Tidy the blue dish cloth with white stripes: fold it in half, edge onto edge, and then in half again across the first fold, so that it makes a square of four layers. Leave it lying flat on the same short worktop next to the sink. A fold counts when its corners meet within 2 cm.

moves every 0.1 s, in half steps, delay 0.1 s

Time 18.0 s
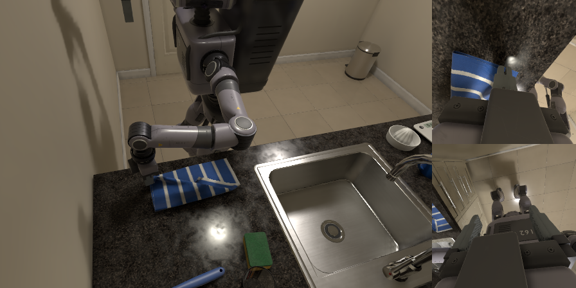C547 R429603498500600499473501596094e446573564 L457687375500600500453500588002e528639390

L500508500
L500502500
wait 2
L500500500500500500534
L497498501
L495496503
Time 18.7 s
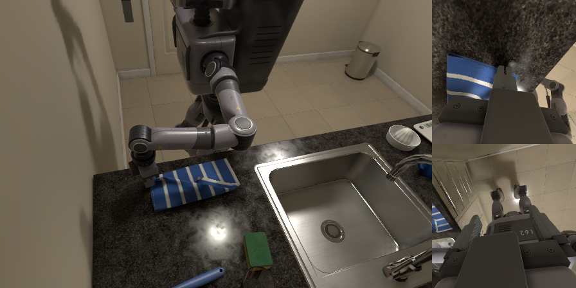C547 R429603498500600499473501596094e446573564 L457690375500600500453500588002e528639390

L493494502
L492488504
L490480505
L492468504
L495460503500500500492
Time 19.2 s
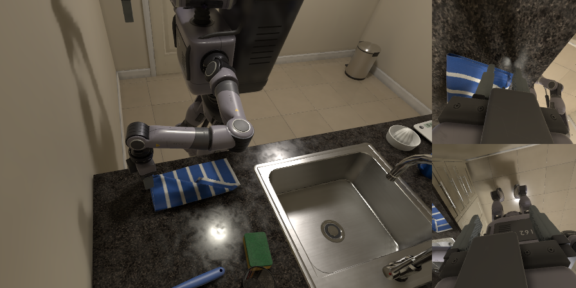C547 R429603498500600499473501596094e446573564 L455687376500600500453500588036e526641390

L503460503
L516462503
L549456505500498500500
L584450508500494500500e589392524
L604458510500494500500e609372547
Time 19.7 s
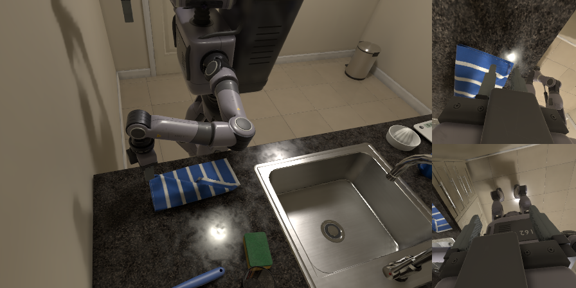C547 R429603498500600499473501596094e446573564 L459676377500600500452500588028e529637390

L611474513502492501500e607388566
L614490511502492501500e600418574
L614506511502492501500
L598524510502492501500
L575538507501494498500
